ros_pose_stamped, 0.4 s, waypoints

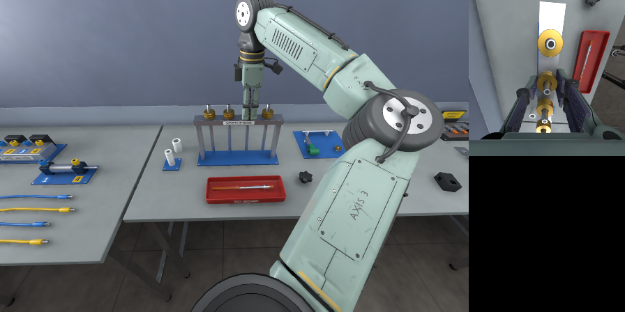R 754 94 211, 0 0 -100, -95 -31 0, 33. Camera 236 19 510, 70 16 -69, 23 -97 0
pose: {position: {x: 0.7535, y: 0.0940, z: 0.2108}, orientation: {x: -0.810, y: 0.586, z: 0.001, w: 0.002}}
gripper: {position: 0.0331}

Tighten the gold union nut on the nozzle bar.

pose: {position: {x: 0.7526, y: 0.0936, z: 0.2117}, orientation: {x: -0.486, y: 0.874, z: 0.000, w: 0.002}}
gripper: {position: 0.0001}
